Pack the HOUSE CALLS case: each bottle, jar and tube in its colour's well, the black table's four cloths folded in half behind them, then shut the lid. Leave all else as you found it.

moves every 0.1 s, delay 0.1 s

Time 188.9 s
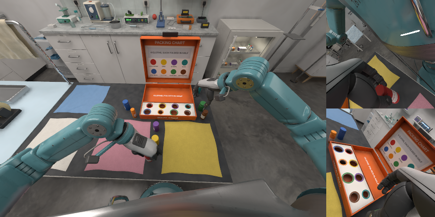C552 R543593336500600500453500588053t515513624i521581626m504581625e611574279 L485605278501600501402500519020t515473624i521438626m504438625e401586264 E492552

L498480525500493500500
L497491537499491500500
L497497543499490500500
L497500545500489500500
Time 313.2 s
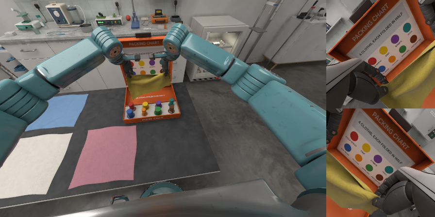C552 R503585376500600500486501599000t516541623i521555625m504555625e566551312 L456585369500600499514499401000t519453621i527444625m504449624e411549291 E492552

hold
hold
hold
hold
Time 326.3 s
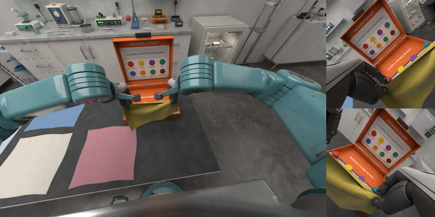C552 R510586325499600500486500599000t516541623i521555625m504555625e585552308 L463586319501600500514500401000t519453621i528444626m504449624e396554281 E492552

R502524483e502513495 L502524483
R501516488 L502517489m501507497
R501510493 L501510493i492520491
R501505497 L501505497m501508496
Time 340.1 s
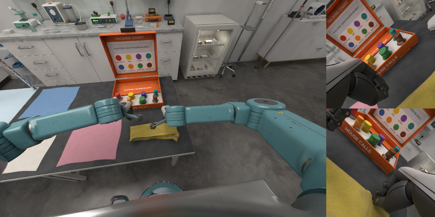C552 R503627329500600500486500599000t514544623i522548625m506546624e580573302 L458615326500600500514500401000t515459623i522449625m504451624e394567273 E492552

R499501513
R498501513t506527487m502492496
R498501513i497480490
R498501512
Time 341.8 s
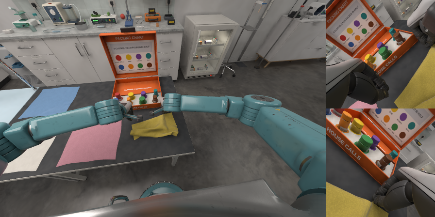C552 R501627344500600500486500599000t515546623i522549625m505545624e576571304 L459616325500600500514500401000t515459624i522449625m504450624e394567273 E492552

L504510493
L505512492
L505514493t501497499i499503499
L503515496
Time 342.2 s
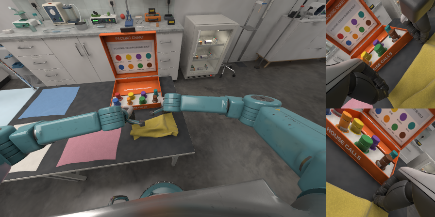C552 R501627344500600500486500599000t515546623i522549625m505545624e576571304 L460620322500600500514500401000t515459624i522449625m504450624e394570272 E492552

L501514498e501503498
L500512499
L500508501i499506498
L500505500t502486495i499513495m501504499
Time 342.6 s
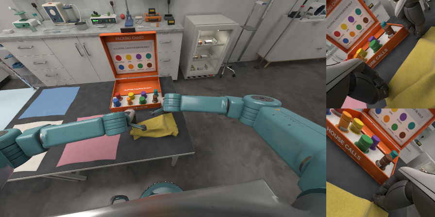C552 R501627344500600500486500599000t515546623i522549625m505545624e576571304 L461626321500600500514500401000t515459624i521449626m504450624e395572272 E492552

L500502500t503476489i498520491m501508497
Lt504471485i497522489m501509495
hold
hold
hold
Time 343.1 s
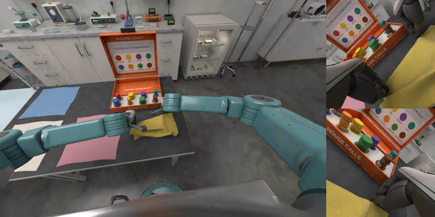C552 R501627344500600500486500599000t515546623i522549625m505545624e576571304 L461626321500600500514500401000t513455623i521452625m505452624e395573271 E492552

hold
L499500501
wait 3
R500502501 L500501500
L500502500
L500503500
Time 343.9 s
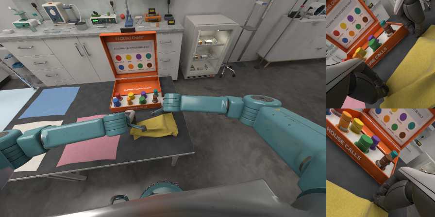C552 R501627344500600500486500599000t515546623i522549625m505545624e576571304 L461627321500600500514500401000t513455623i521452625m505452624e395573271 E492552

L500503501
L500503501i497521489
L500504500
L500503500t506474487
hold
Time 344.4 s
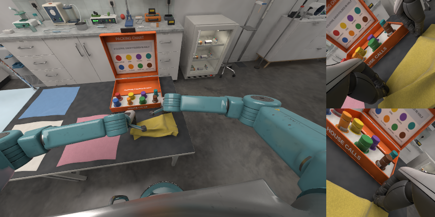C552 R501627344500600500486500599000t515546623i522549625m505545624e576571304 L461627322500600500514500401000t513456623i521453625m505452624e395573271 E492552

R500503501
Li497519490
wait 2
L500503502
R500502500 L500503506
L499503509
L498502510
L498502510m500508496
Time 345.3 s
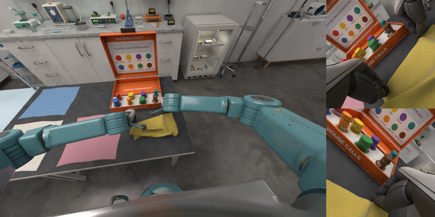C552 R501627344500600500486500599000t515546623i522549625m505545624e576571304 L461627324500600500514500401000t513456623i521454624m505452624e396573272 E492552

R500503501 L498502511
L498502511
L498502511i497519490
L498502512
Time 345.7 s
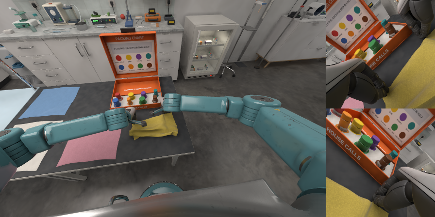C552 R501627344500600500486500599000t515546623i522549625m505545624e576571304 L460627327500600500514500401000t512456623i521454624m503453623e396572273 E492552

R500502501 L498502512
L498502511
L497502511
L498502511
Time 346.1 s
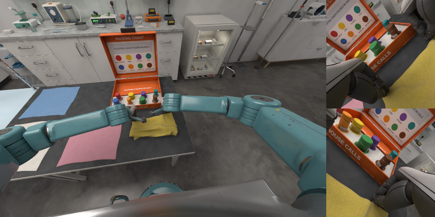C552 R501627344500600500486500599000t515546623i522549625m505545624e576571304 L460627331500600500514500401000t512455623i521454624m503453623e397572274 E492552

L498502511
L498502511
R500503501 L498502511
L498502509
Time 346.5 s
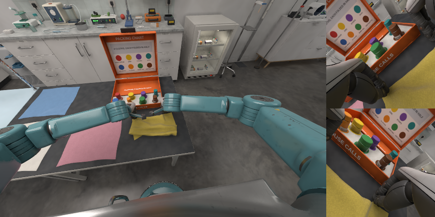C552 R501627344500600500486500599000t515546623i522549625m505545624e576571304 L459627335500600500514500401000t512455623i521454624m503453623e398571275 E492552

hold
hold
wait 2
R500502501t504523488i497481491m500494496 Lt506477489i497515492m502505497
R500501501t502505496i499500499m500508500 L499501502t504496497i500497500m501494500
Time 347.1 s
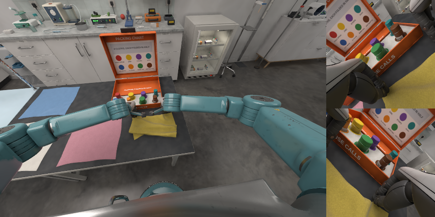C552 R501627344500600500486500599000t515546623i522549625m505545624e576571304 L459627337500600500514500401000t512455623i521454624m503453623e399571275 E492552

R500499501t500482502i500519501m499526503 L499499502t503518501i501479502m500476502
R500497500t500472502i500524500m498532501 L500497501t502525502i500470501m500468503
R500494500t500474503i500523500m500523502 L500494501t502529502i499473500m500477501
R500491500t500483500i499514499m499512499 L499491503t500521500m501483500
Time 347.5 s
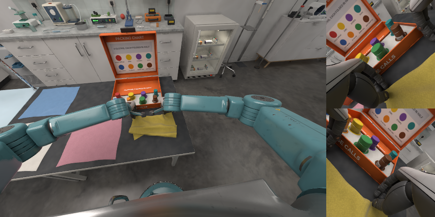C552 R501627344500600500486500599018t515533624i522564626m505566626e577571304 L459627337500600500514500401016t515468624i522437626m504437625e399571275 E492552

R500492500 L499492503t500509500m501487499
R501494499 L500492502t500502500i500499500m501487500
R502496497 L501494500t500499500m500487500
R503497496 L502496498m500489500
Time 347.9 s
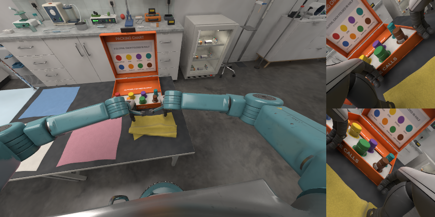C552 R501623344500600500486500599047t515516624i521578625m505578625e577570304 L459624337500600500514500401048t515486624i521421625m505425624e398570276 E492552

R503498494 L503497497t500499500
R504499493 L503498495m500494501
R504500492 L504499493m500497501
R504501492 L505501492m500503501
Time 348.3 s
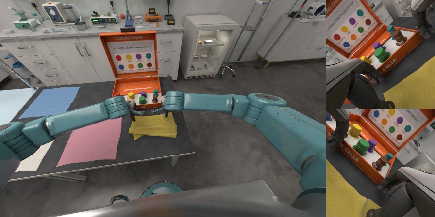C552 R503622341500600500486500599047t515516624i521578625m504578625e579570304 L460622335500600500514500401052t515485624i521421625m505415624e398570275 E492552

R504501491 L505501492m500507500
R504500492 L504500493
R504500493 L503500494m500504500
R503500495 L503500495
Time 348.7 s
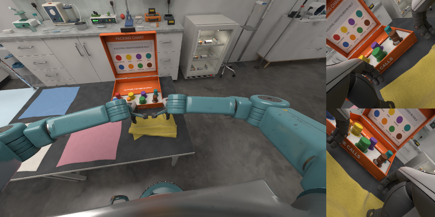C552 R505622338500600500486500599047t515516624i521578625m504578625e581570303 L462622332500600500514500401049t515485624i521421625m505420625e399571275 E492552

R502500497
R501500498 L501500498
hold
hold
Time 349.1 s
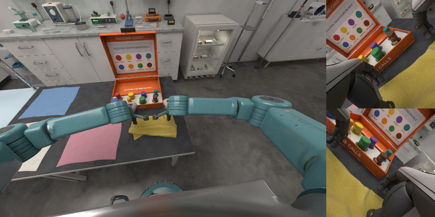C552 R505622336500600500486500599047t515516624i521578625m504578625e582571302 L463622330500600500514500401049t515485624i521421625m505421625e399571275 E492552

hold
R500501501 L500501500
L500502499
R501502503
R501502505 L500503498501500500500
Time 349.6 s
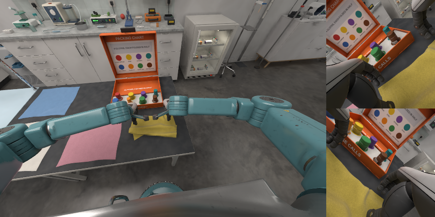C552 R506622336500600500486500599047t515516624i521578625m504578625e582571302 L463623330500600500514500401049t515485624i521421625m505421625e399572275 E492552

R501503507 L500505498
R501504508 L500506498
R501505507 L500506498501500500500e500500500
R501506506 L500505498
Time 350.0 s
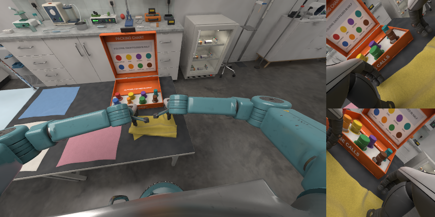C552 R506624339500600500486500599047t515516624i521578625m504578625e582571302 L463624329500600501514501401049t515485624i521421625m505421625e399573274 E492552

R500506503e500499501 L500504500
R500506501 L500504500
R500504501 L501504500
R500502500
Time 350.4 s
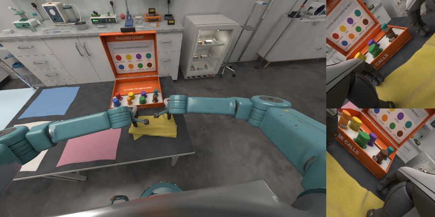C552 R506626340500600500486500599047t515516624i521578625m504578625e582571302 L463626329500600502514502401049t515485624i521421625m505421625e399573274 E492552

R500501500 L500501500
hold
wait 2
R500501500
R500503500 L500502500
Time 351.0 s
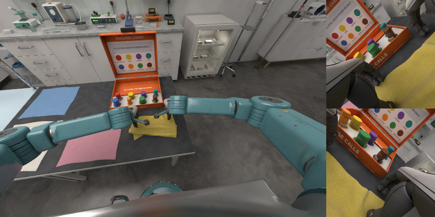C552 R506627340500600500486500599047t515516624i521578625m504578625e582571302 L463627329500600502514502401049t515485624i521421625m505421625e399573274 E492552

R500504500 L500504500
R500505499 L500505500m499500500
Rt500499500
R500505500
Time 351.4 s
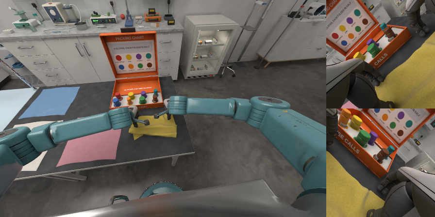C552 R506627341500600500486500599048t515516624i521578625m504578625e582571302 L463627329500600502514502401049t515485624i521421625m504422625e399573274 E492552

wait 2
Lt500499501
Lm500500501
hold
Lt501499500
Ri501501500
R500504499t500505500i500495500m500495500 L499506499t501494500i500506500m500506500
R500504498t500511500i500489500m500489500 L499505498t500488500i500511500m500511500
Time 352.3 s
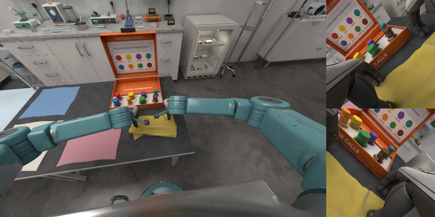C552 R506627341500600500486500599048t515515624i521578625m504578625e582571302 L463627329500600502514502401048t515485625i521421625m504422625e399573274 E492552

R501504497t500504500i500498500m500499500 L500505496i500511500m500512500
R501505497t502515498i500493499m500496499 L500505496t501487498i499506499m500505499
R501505497t503527493i500486496m500493497 L500506496t502476493i499513496m501511497
R501504497t504533490i499481495m500489497 L500506495t503471489i499518494m501515495
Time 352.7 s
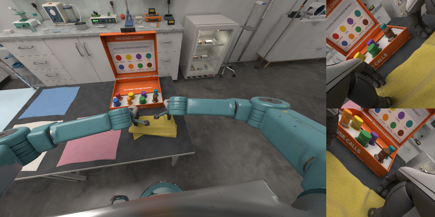C552 R506627339500600500486500599036t514521624i521570625m504572625e582572302 L463627329500600503514503401028t515473624i521433625m504426626e399573274 E492552

R502504499501500500500i499485496m500491498 L500505495t502478492
R501502498t502515495i500491498m500493499 L500504495t501491497i500507498m500510498
R501502497t500506499i500494499m500495500 L501504495t500497500i500504500m500504501
R501504496t500502501i500495499m500498501 L501504495t500501501i500503500m500501501
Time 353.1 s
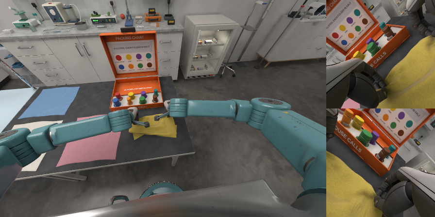C552 R506628339500600501486499599000t517545618i521558623m504561622e583572301 L463628327500600503514503401000t517456619i521443622m504440622e399574273 E492552

Rt499498502i500497500 L501505496t499503502i500501501m500501501
Rt499495502i500498500m500500501 Lt499505503i500500501m500501501
Rt499494502i500498500m500500501 Lt499506502i500499501
Rt499494502i500499500 Lt500505502
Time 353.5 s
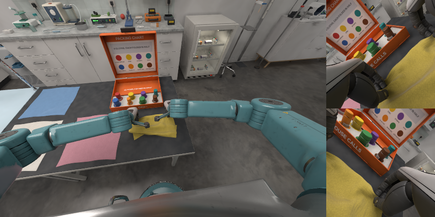C552 R506628338499600501486499599002t516542621i521559624m504560624e583572301 L463627327500600503514503401004t516460622i521443624m504439624e398574273 E492552

Rt500494502i500500501m500501501 Lt500512502i501489502m500494502
Rt500495502i500501501 Li501488502m500493502
Rt500495502 Lt499511502i501487502m500492502
Ri500501501 Lt499510502i501489502m500493502
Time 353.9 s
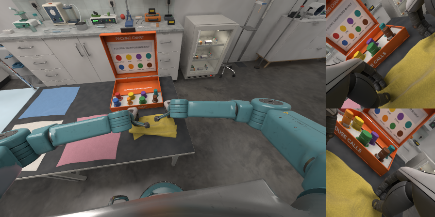C552 R506627338499600502486498599007t516538622i521560624m504561625e583572301 L463627327500600503514503401016t516468623i521437624m504436624e398574273 E492552

Lt499509502i500491502
Lt500510502m499494502
Rt500496501 Lt500510501i500493501
Lt500510501
Lt500510501m500496502
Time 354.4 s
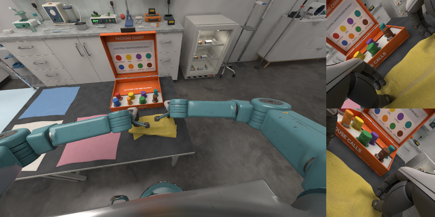C552 R506627338499600501486498599008t516537623i521559625m504561625e583572301 L463627327500600503514503401022t515470624i521433625m504433625e398574273 E492552

Rt500496501
hold
Li501496501m500497502
hold
Rt500501500i500498499m500499500 Lt500507502
R500505498t501511496i500492497m500495498 L499506498i500497501
Rt502521491i499485494m500492497 L499505498
R500504498t503523489i499483493m500492496 Li500499500
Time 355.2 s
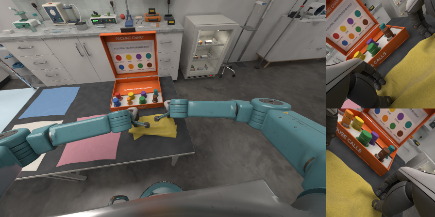C552 R506627338499600501486499599005t516539622i521559624m504559624e583572301 L463627327500600503514503401027t515473625i522430626m504433626e398574273 E492552

Rt502518492i499484494 L500505498
Rm501496498 Lt500506501i500501500
Rm501495499
Rt503518491i499482492m500494498 Li499502500
Lt500505501
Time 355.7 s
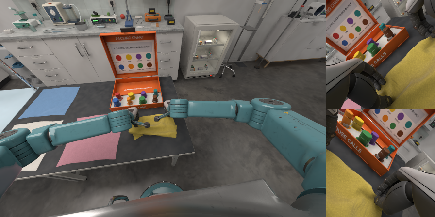C552 R506627338499600501486499599000t516546621i521557624m505555623e583572301 L463627326500600503514503401027t515474625i522431626m504433626e398574273 E492552

Rt503519491m500494498 L499504498i500502500m500498501
Li500503500
Ri498481493m501495498 L500505499t499504500
Rt502519490i498481492m501494497 L500505499
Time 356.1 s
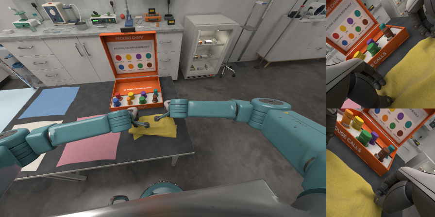C552 R506627338499600501486499599000t516546621i522557624m504553623e583572301 L463627326500600502514502401027t515475625i521433626m504433626e398574273 E492552

R500504498t502520490 Lt499503499i500502499m500498500
Ri500480492 Lt499502500
Lm500499500
Lt500501500
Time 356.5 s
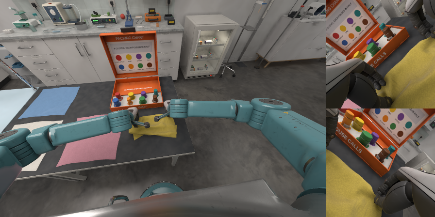C552 R506627338499600501486499599000t516546621i520557625m504553623e583572301 L463627326500600503514502401027t515475624i521435625m504433625e398574273 E492552

Ri499480491m500494497 Lt499500500
Rt503521489
R499504498m500493497 Li500499500
Ri492485493 Lt500499500
